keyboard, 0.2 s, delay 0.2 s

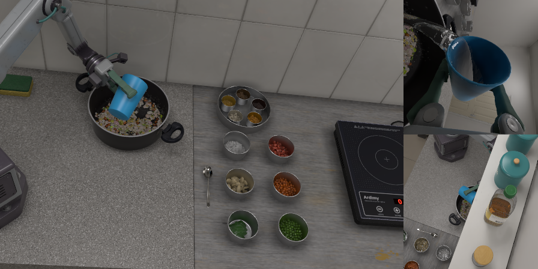R -48 972 850, 75 24 -61, 3 -95 -32, 75. Camera 1156, 13 79 60, 99 -16 0

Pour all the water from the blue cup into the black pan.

> d2 f1 w2 k4 q1 j1 x6
